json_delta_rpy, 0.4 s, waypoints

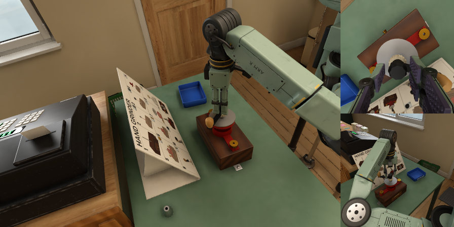R 608 -133 203, 0 0 -100, 75 66 0, 40. Base. Camera 915 273 672, -23 -69 -69, -87 46 -17

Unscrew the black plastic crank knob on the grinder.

{"arm": {"grip": 0.00}}
